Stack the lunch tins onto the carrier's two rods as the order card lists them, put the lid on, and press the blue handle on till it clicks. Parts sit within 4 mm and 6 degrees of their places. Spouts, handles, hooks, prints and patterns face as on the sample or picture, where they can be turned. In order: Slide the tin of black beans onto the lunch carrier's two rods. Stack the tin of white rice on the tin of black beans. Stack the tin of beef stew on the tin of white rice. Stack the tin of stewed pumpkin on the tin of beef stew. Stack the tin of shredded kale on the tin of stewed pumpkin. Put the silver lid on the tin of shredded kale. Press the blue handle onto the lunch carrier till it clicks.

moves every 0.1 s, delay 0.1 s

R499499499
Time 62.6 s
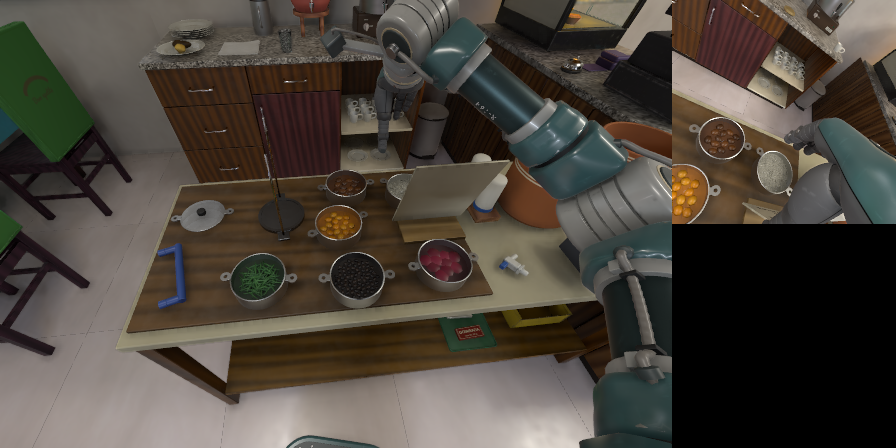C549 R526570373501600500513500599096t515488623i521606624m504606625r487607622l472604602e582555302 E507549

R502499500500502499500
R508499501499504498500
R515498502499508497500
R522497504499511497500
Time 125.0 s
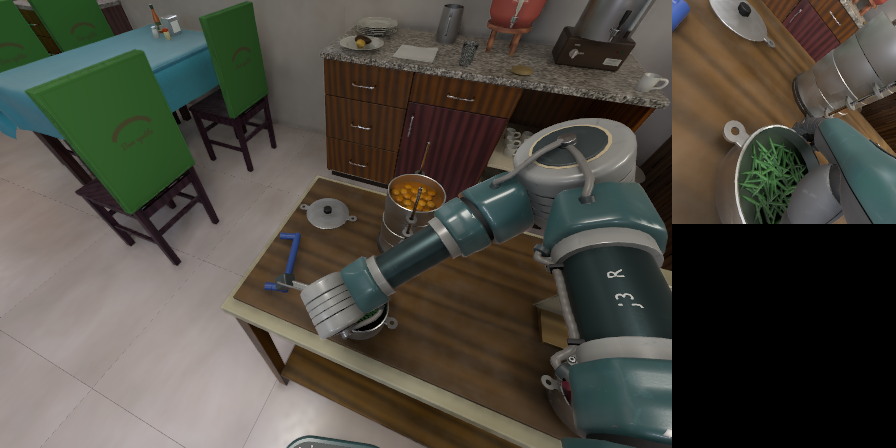C549 R514638315512599495543500590096t517478618i521614619m503611623r488608621l472605601e566548308 E507549

R500481500499506500500t497523506i499475507r500493502
R501467503500510500500t496523506m501481502r500492502
R501457506500514500500i499474507
R503450509500516499500t495524506i499473507m501480502
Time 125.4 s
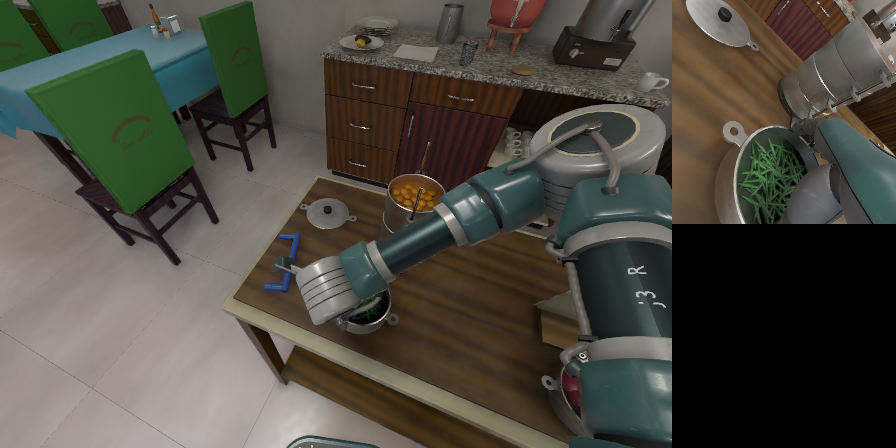C549 R515629316511599493552500585096t517478618i522613620m504610624r487606621l472603603e567544307 E507549

R505448512500517499500
R505447513500518500500t494526506i499472507e503460488
R505447513500518500500e497450484
R504446513500518500500e494450482
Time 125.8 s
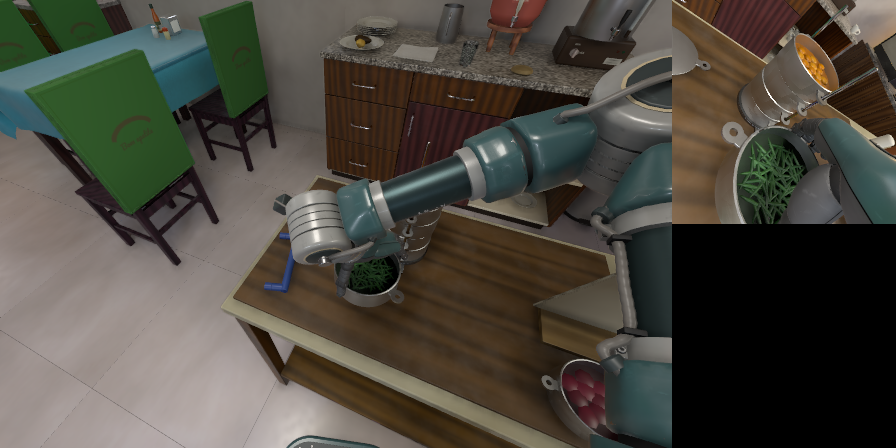C549 R517608321509599490572500569096t517477618i522613620m503611624r487606621l472603603e569530304 E507549

R505446512500518499500t494526506i499471507m501479502r501492502e493452480
R505446513500518499500e493459480
R505447513500518500500e491462478
R506448514500518500500e491468480
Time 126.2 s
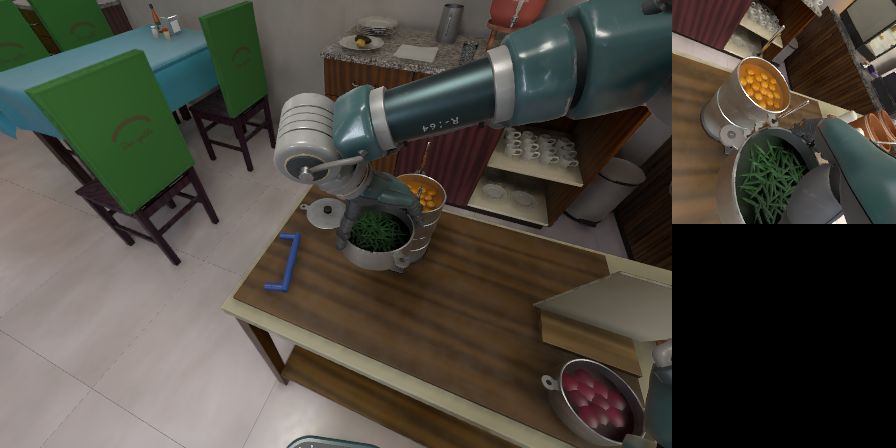C549 R519585326507599488588500548096t516477618i522612620m503610624r487606621l472603603e567510296 E507549

R509448514500518500500e489469479
R515453518500518500500t495525506m502478502r502490502e493478484
R522461523501518499500e499490492
R528477530500518499500e501504503
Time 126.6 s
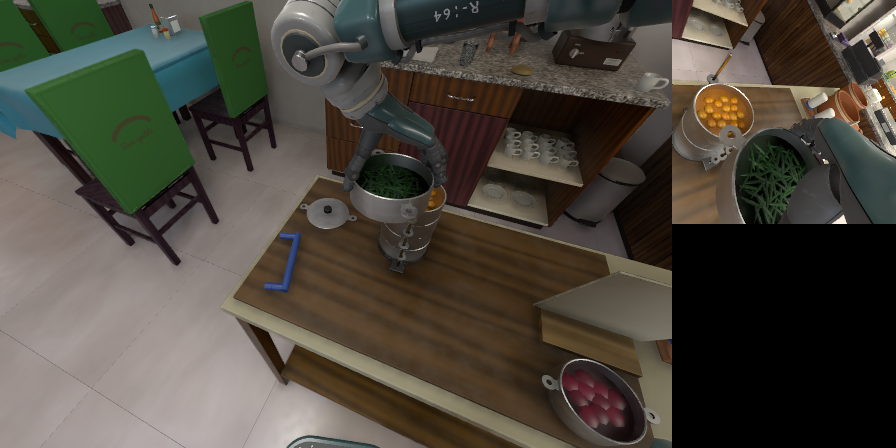C549 R525565333503599487597500523096t516477618i523612620m503610624r488606621l472603603e563497287 E507549

R530492536500518500500e499512511
R530505539500518500500e496518517
R528511539501517499500
R524512535501515499500i497471506r501489503
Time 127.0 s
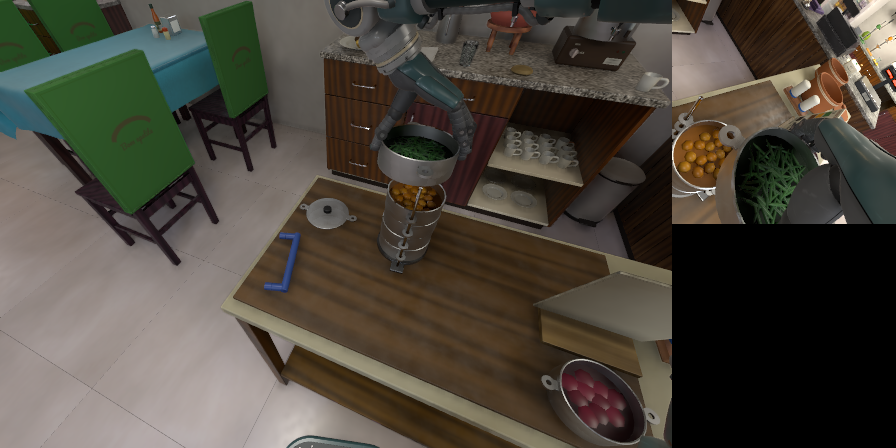C549 R537563348499599485600501497096t516477618i523612621m504610625r488606621l472603603e563501290 E507549

R520510530501513500500
R515507522501510500500
R510504515501506499500
R504501507501503499500
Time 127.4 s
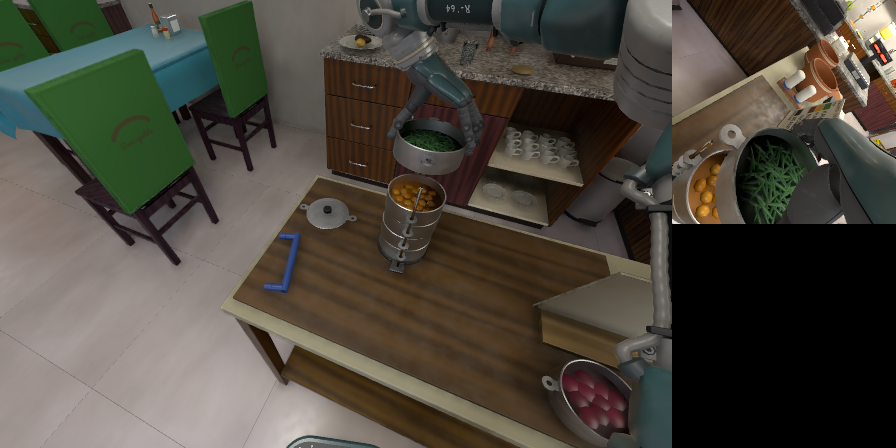C549 R546568360497599486598500480096t516477618i522611621m503610625r488606622l472603603e560510297 E507549

hold
hold
hold
R499507497502499499500
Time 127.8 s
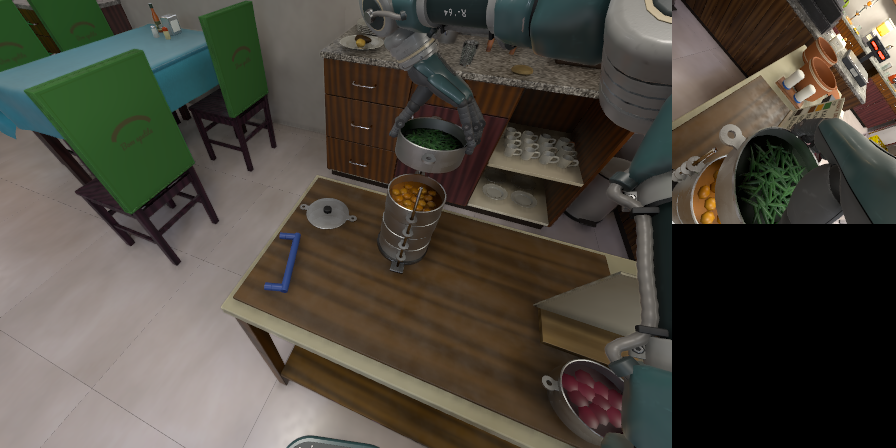C549 R547568361497599487598500478096t516477618i522611621m503610625r488606622l472603603e559512299 E507549

R498516496503499499500
R498521495504499499500
R498522496503499499500
R499519497t496526506i497471506m502478502r502490502
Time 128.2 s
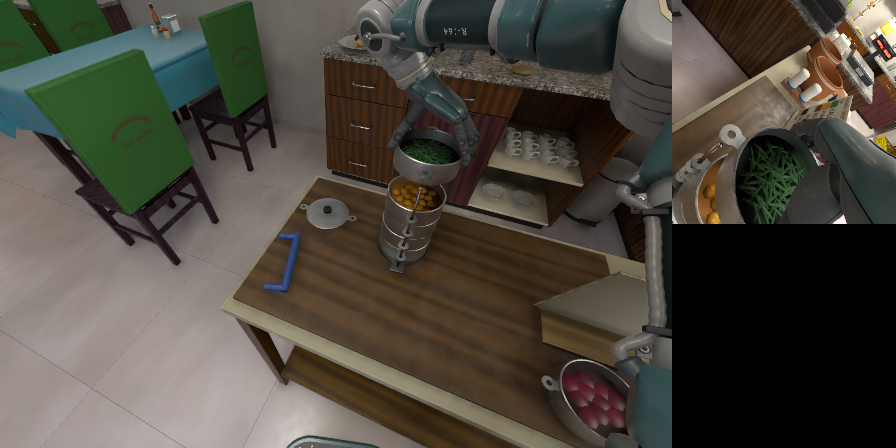C549 R546575360499600491598500479096t516477618i522611621m503610625r488606622l472603603e561512298 E507549

R499514499
R499509499
R498507499
R499506498
